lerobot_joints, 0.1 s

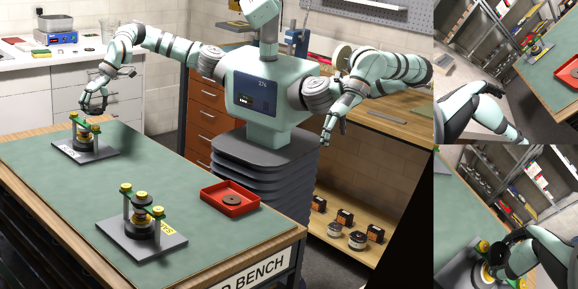R joints 96 84 -79 108 95 -78 81, 552 -302 172, 1 0 -100, 99 -13 1, 46, tips 13 11 105, 20 69 106, 5 69 105. L joints 72 126 -50 111 133 -74 33, 397 459 282, 0 0 -100, -100 0 0, 81, tips 13 10 103, 18 -89 104, 3 -90 105. Torso joints 241. Camera 1547 996 767, -72 -57 -40, -64 76 7
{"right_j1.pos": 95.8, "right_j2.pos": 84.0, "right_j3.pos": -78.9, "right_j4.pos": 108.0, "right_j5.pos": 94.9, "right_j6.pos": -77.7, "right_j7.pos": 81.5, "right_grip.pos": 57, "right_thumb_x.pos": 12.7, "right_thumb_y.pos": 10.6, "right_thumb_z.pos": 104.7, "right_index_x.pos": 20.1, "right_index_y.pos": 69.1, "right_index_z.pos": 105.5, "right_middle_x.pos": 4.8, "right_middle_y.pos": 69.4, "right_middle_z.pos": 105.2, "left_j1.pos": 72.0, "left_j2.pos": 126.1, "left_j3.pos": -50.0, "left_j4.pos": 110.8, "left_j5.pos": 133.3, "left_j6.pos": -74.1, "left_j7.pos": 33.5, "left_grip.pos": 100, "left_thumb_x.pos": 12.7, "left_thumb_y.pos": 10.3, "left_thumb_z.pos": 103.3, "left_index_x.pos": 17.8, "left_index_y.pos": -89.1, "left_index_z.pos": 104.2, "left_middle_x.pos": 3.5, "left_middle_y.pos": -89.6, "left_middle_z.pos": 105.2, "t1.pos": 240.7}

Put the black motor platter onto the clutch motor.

{"right_j1.pos": 93.2, "right_j2.pos": 86.1, "right_j3.pos": -78.2, "right_j4.pos": 104.2, "right_j5.pos": 95.0, "right_j6.pos": -74.0, "right_j7.pos": 74.2, "right_grip.pos": 39, "right_thumb_x.pos": 13.6, "right_thumb_y.pos": 22.1, "right_thumb_z.pos": 103.5, "right_index_x.pos": 19.2, "right_index_y.pos": 62.8, "right_index_z.pos": 105.2, "right_middle_x.pos": 4.9, "right_middle_y.pos": 65.0, "right_middle_z.pos": 105.1, "left_j1.pos": 72.0, "left_j2.pos": 126.0, "left_j3.pos": -49.9, "left_j4.pos": 110.8, "left_j5.pos": 133.3, "left_j6.pos": -74.1, "left_j7.pos": 33.5, "left_grip.pos": 100, "left_thumb_x.pos": 12.7, "left_thumb_y.pos": 10.3, "left_thumb_z.pos": 103.3, "left_index_x.pos": 17.8, "left_index_y.pos": -89.1, "left_index_z.pos": 104.2, "left_middle_x.pos": 3.5, "left_middle_y.pos": -89.6, "left_middle_z.pos": 105.2, "t1.pos": 240.7}
